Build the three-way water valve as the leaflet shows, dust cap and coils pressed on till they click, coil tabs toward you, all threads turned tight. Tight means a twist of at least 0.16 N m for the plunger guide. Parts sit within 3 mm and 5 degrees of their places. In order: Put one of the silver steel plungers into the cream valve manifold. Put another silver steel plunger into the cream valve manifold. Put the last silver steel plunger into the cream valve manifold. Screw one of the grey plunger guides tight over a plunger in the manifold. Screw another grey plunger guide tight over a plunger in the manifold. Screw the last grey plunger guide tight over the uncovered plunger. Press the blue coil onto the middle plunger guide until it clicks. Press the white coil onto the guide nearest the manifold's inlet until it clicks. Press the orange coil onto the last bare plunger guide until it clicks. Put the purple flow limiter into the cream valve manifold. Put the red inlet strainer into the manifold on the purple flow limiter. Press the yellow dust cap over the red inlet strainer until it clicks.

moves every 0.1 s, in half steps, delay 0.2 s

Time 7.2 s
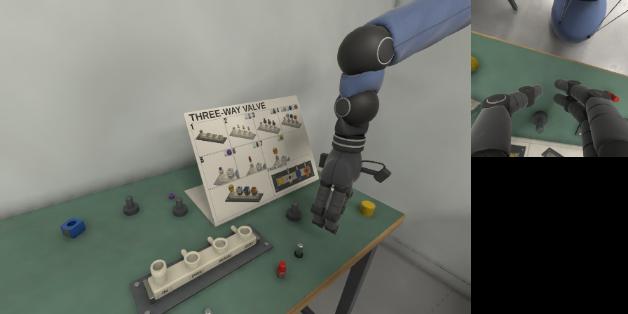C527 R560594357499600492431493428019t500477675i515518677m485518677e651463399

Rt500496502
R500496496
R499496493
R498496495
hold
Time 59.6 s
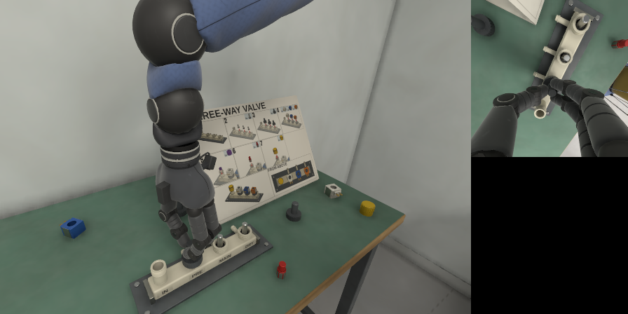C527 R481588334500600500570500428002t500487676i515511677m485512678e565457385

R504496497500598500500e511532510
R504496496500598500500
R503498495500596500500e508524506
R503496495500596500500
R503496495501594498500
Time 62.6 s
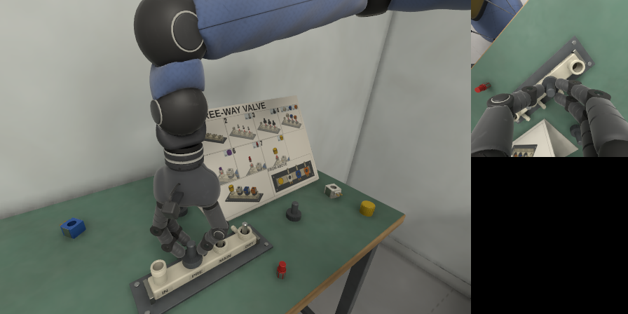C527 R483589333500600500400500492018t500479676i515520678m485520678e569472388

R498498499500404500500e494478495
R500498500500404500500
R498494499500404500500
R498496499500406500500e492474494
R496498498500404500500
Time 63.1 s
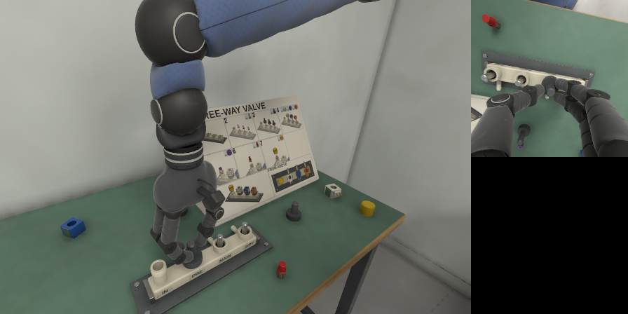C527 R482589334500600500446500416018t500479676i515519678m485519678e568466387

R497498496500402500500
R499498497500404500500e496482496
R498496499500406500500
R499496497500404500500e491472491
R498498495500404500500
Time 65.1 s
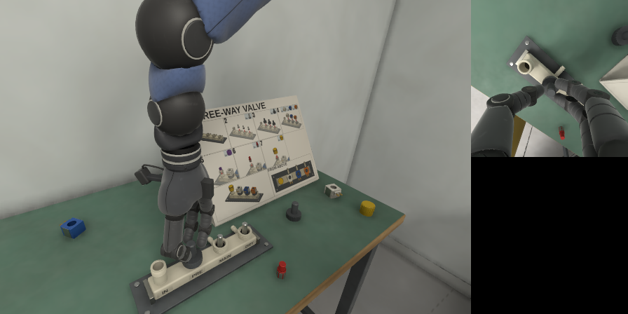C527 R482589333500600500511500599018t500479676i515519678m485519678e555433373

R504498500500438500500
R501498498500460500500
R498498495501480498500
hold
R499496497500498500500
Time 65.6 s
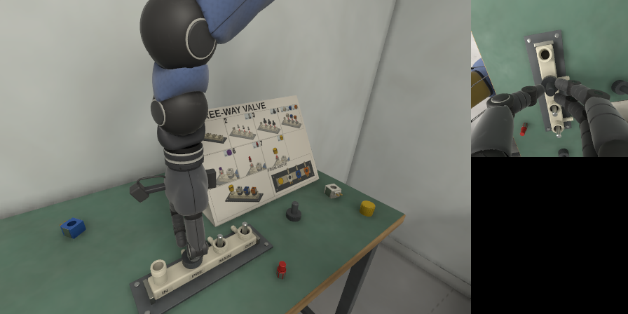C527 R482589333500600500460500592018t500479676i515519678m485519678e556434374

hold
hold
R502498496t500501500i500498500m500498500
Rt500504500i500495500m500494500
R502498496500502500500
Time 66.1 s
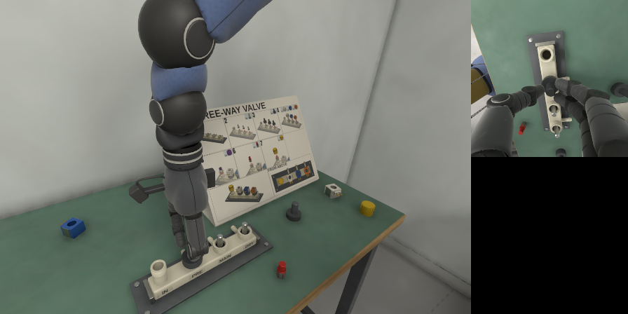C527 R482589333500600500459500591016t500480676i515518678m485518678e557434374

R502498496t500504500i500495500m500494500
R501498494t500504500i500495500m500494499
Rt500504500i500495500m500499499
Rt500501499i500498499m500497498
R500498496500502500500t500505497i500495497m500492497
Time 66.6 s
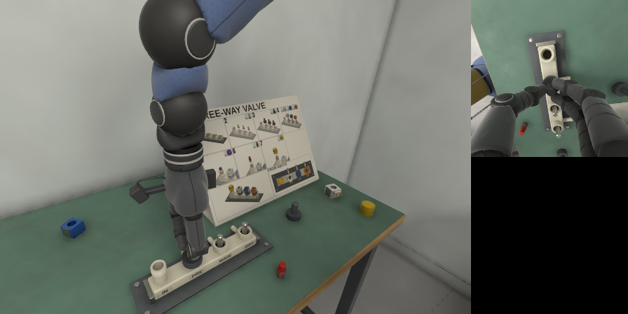C527 R483589332500600500460500592006t500485677i515513679m485514679e557434374

Rt500510496i500491496m500488496
R500496496500504500500t500511496i500490496m500488496
R500496496500510500500t500511495
R500496496500520500500t500511495i500490496m500489496
R497496496500548500500
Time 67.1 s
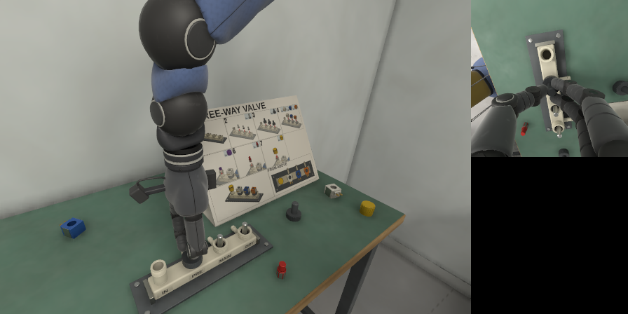C527 R483589332500600500464500593003t500487676i515512678m485511678e557435374

R496496496500578500500
R495496497502594501500
R495496497502598501500e508532515
R495496497500598500500
R496496500500598500500
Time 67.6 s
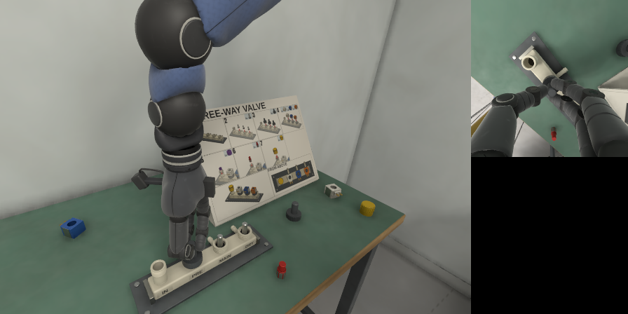C527 R482589332500600500533500595002t500487675i515512678m485510678e559442378

R497496501500598500500e511532514
R497496501502598501500
R497496501502596501500
R497496501500596500500
R499496502500598500500e510530512
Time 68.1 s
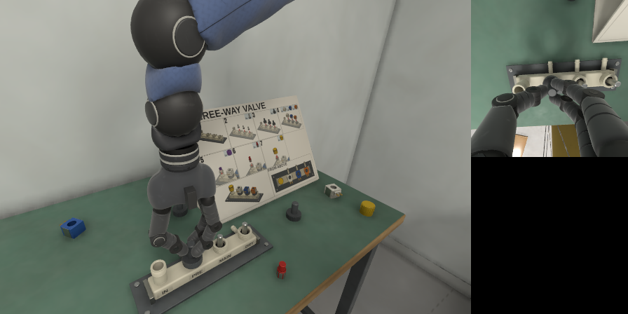C527 R481589333500600500598500521002t500487675i515512678m485510678e562451382

R501496503502598501500
R501496503502598501500
R502496501500596500500
R504496502500598500500e513530511
R504496502502598501500
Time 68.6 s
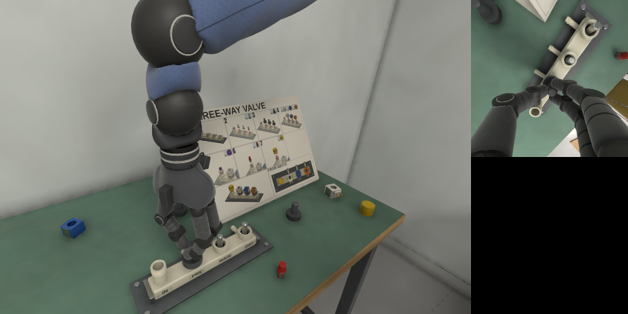C527 R481589334500600500581500441002t500487675i515512678m485510678e565459385

R504496500502598501500e508522506
R504496500500596500500
R505496498500596500500
R505496498500594500500
R506496496500592500500e505522503
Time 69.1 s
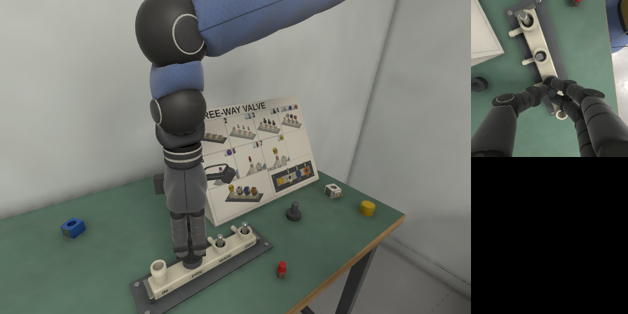C527 R482589335500600500501500400002t500487675i515512678m485510678e568466387

R506496496501594498500
R504496496501592498500
R504496496500592500500
R504496493502594501500e506522505
R504496493500594500500
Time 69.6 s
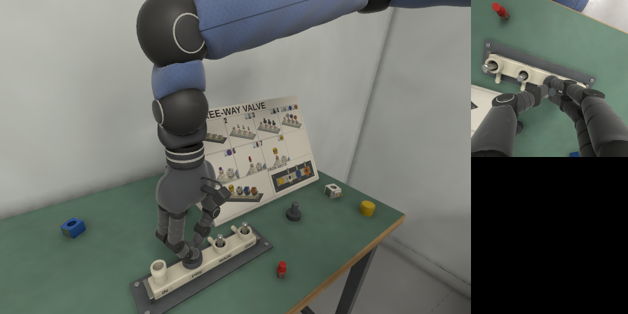C527 R483589334500600500423500436002t500487675i515512678m485510678e570473389

R504496493500594500500e503520504
R502496492500592500500e499516502
R502496492500594500500
R502496492500592500500i500489496
R499496493500586500500
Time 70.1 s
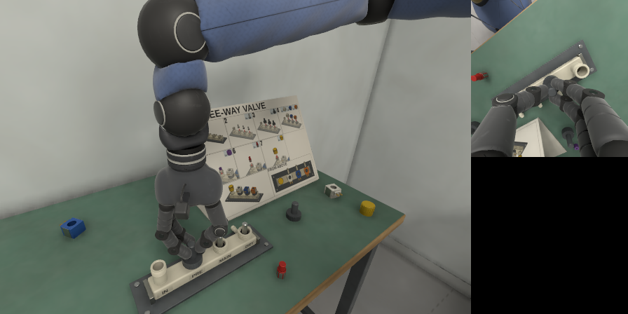C527 R483589333499600500402500520002t500487675i515512678m485510678e571478389

R501496494501554498500
R500496496
R500496496500502500500
Rt500509496i500491496m500493497
Rt500505498i500494497m500496498e502494501
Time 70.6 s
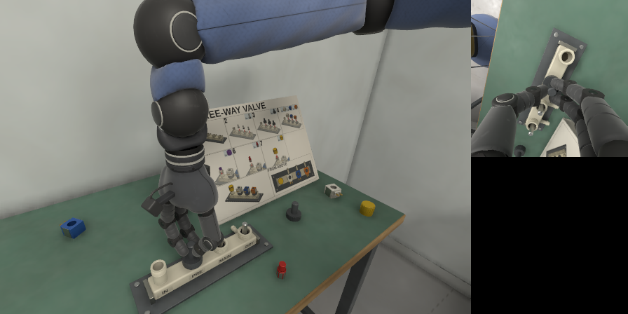C527 R483589333500600500419500558001t500487675i515512678m485510678e571481389

Rt500502499i500498499m500499499e500484500
Rt500499500i500501500m500501500e494480499
R500496496500498500500t500498500i500502500m500501500e498480499
R502496496500492500500t500497500i500503500m500503500
R501496498500470500500t500496500i500504500m500504500e488436492
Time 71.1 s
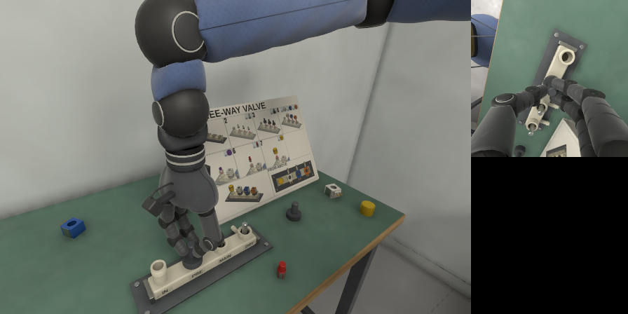C527 R483589333500600500418500557006t500485676i515514678m485512678e570477389

R500496500500444500500t500487501i500513500m500515500e482402487
R497494501500422500500t500482501i500521500m500525500e483424485
R502496501500410500500t500486500i500517499m500522499
R501498503500404500500t500493500i500508500m500509500e496472494
R500498504500404500500i500501500m500500501
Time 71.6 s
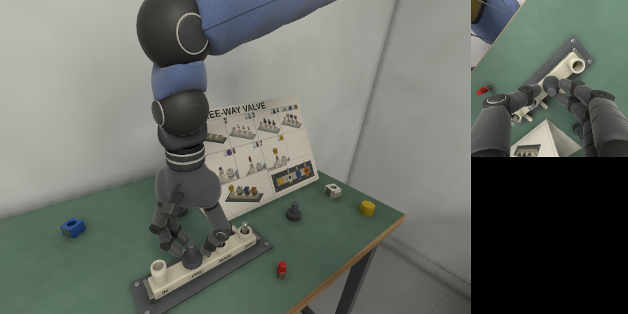C527 R483589333500600500400500504042t500468677i515532678m485533678e566460386

R499498502500408500500
R499496502500414500500i500499500m500498500
R498496499500412500500i500499500
R496498498501408498500
R496498498501404498500
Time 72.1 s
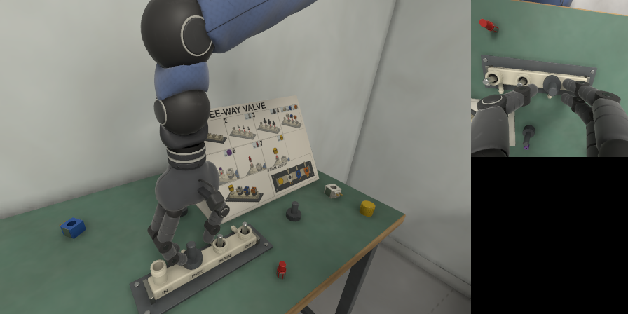C527 R483589335500600500439500421044t500466676i515533678m485533678e565454384

R495500497500404500500
R496504498500404500500e489480490
R497506496500404500500
R496506496500402500500e481476484
R496510494500404500500
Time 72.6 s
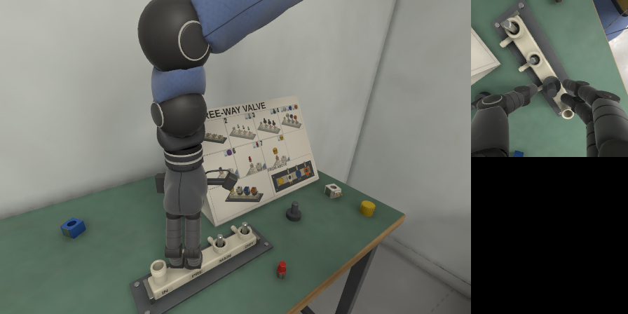C527 R482590334500600500526500404044t500466676i515533678m485533678e562448381

R498510495500404500500
R500508496500408500500e485482486
R500506496500414500500e485484486
R501508494500424500500e500516504
R502506496500434500500e503524508
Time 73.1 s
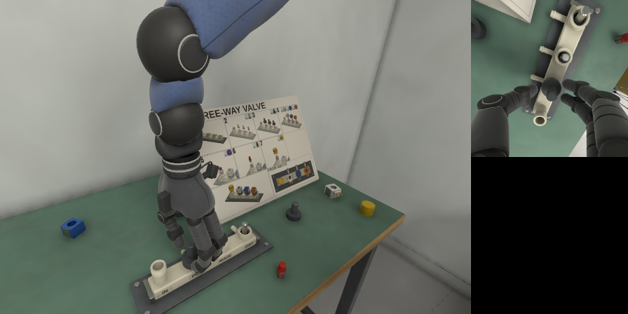C527 R481593334500600500587500452044t500466676i515533678m485533678e557442377

R501504498500452500500
R500500496502468501500
R500500496502484501500
hold
hold
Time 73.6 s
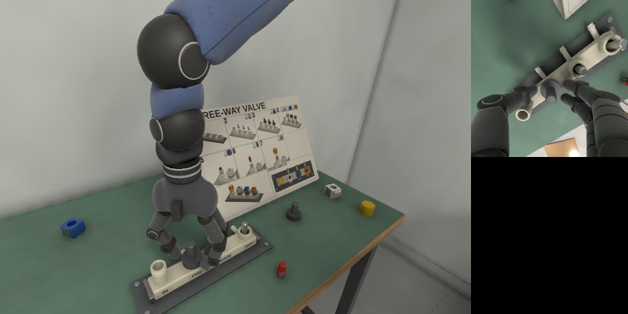C527 R481595333500600500600500490044t500466676i515533678m485533678e556444377

hold
hold
R502498496t500504500i500496500m500496500
R502500496t500505500i500495500m500495500
Rt500505500m500495500
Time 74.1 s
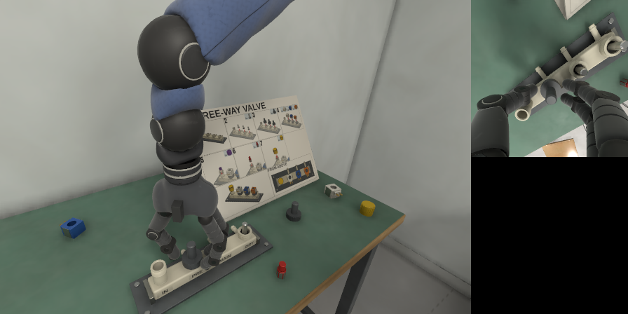C527 R482595334500600500600500490043t500467676i515532678m485532678e556444377

R501498498500502500500t500505500i500495500m500495500
Rt500505500i500496500m500495500
Rt500499500i500496500m500495500
Rt500501500i500500501m500499500
R501498498500502500500t500509497i500495498m500494498
R499498497500504500500t500518494i500489496m500489496
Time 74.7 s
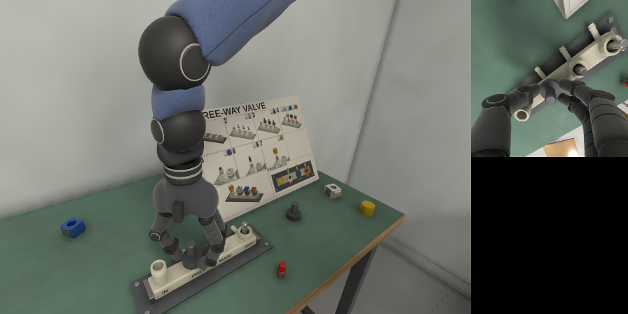C527 R482595334500600500599500489033t500471677i515526678m485526679e557444377

R501498498500510500500t500523491i500484494m500484494
R501498498500532500500
R501496498500554500500m500484495
R501496498500562500500i500486496e508522511
R501498498500564500500
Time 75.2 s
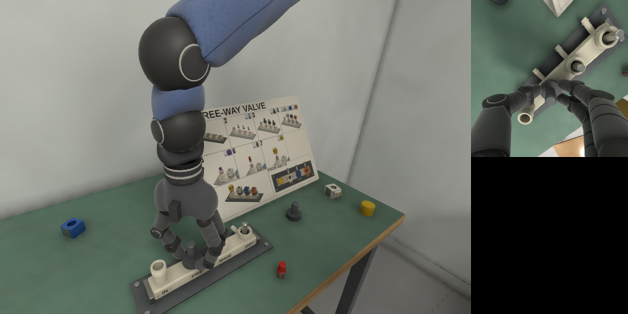C527 R482595334500600500594500466029t500474676i515524677m485525678e558447379

R501496498502566501500
R503496499502566501500e509522509
R504498497500564500500
R502498496500566500500
R502498496500566500500
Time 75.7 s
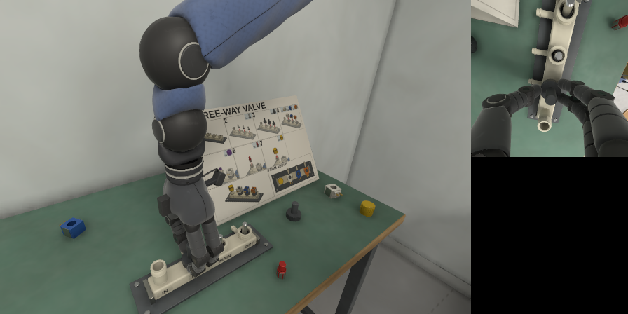C527 R482595334500600500557500418029t500474676i515524677m485525678e561453382

R502496496500562500500e507520508
R502496496500552500500
R502498496502544501500
R502498496500538500500
R501496498501538498500
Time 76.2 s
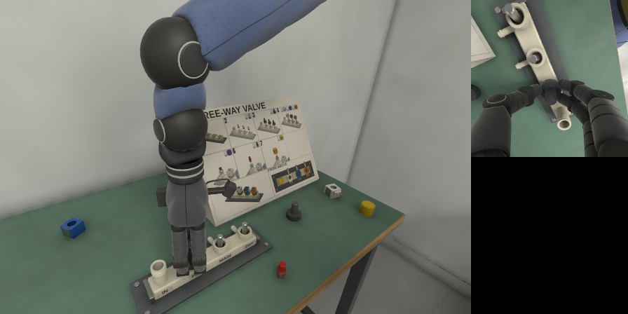C527 R482596334499600500506500400029t500474676i515524678m485525678e563458384

R501496498501538498500
R502498496500538500500e504510504
R502498496502538501500
R502496496502536501500
R501496498500522500500m500482494
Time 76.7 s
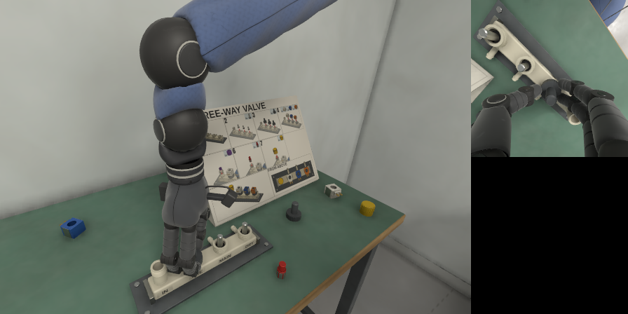C527 R482596334500600500471500404029t500474676i515524678m485526678e564461385

R501498498
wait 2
Rt500516495i500489497m500486496
R501496498500504500500t500505499i500496499m500495499
Rt500499500i500501500m500501500
Rt500498500i500502500m500502500
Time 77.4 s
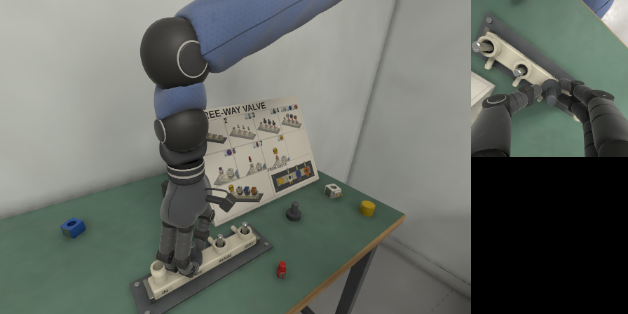C527 R482595334500600499462499408030t500473676i515525678m485527678e565462385

Rt500497500i500503500m500503500
R499494497i500503500
R499478497
R499458497502498501500
R496440498503486499500
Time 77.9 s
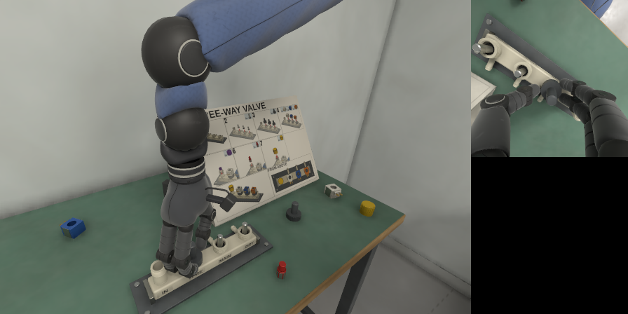C527 R483595334500600499461499408037t500470677i515529678m485530679e565461386

R492430503501472498500t500499500i500501500e504448493
R484434510501454498500m500500499e499444488
R479448516501438498500t500499500i500501500e494452486
R473464522502432496500t500499500e487462485
R470476525502432496500e482468482
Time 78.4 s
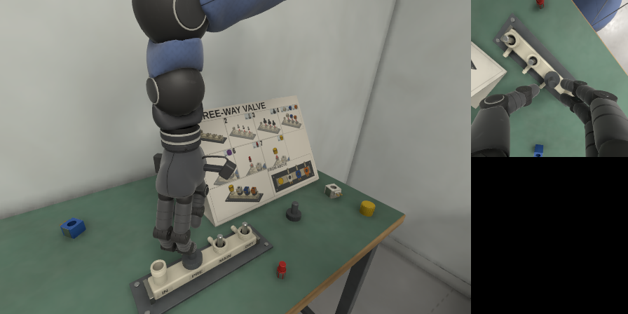C527 R479578337500600501495501400039t500469677i515530678m485530678e565447383

R467484526501432498500
R470488525501432498500
R470494525501432498500
R471498523503432499500e475480479
R471502523503432499500
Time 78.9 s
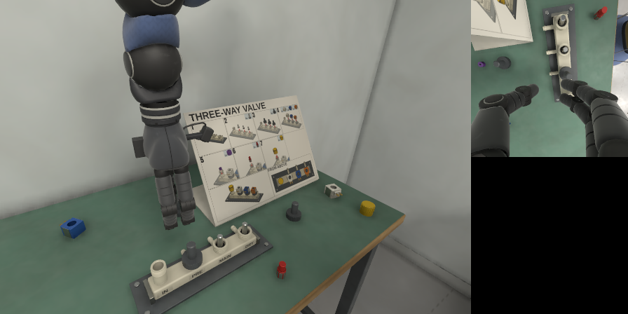C527 R472574344501600501552500414040t500468677i515530678m485530678e560440378

R471502522501430498500
R473504522501432498500
R475504523501432498500
R475504523502432496500e476504486
R475504523502432496500e478518491
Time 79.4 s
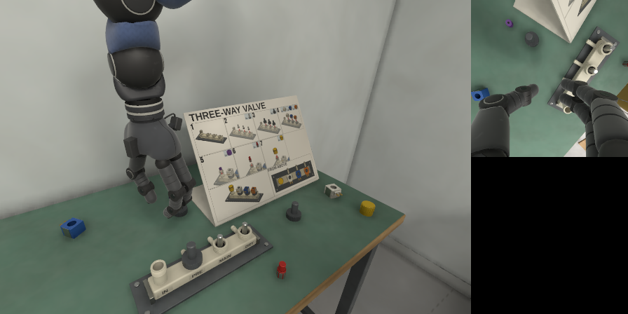C527 R463576352502600503595499470040t500468677i515530678m485530678e554436373

R475508523502430496500e480514490
R477508524501432498500e484522497
R478504527499432497500e486522497
R481506529500432496500e488530501
R484510532502430496500e486524497
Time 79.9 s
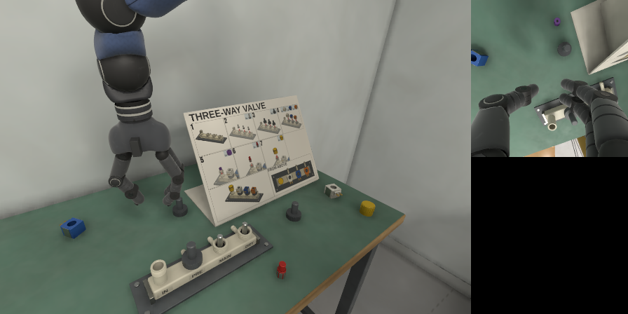C527 R457578360503600505594496534040t500468677i515530678m485530678e549439371

R490510533502432496500e489520499
R498508535500430496500e499524506
R509510536500430496500e508532515
R522510533500430496500e514520516
R531508528500432496500
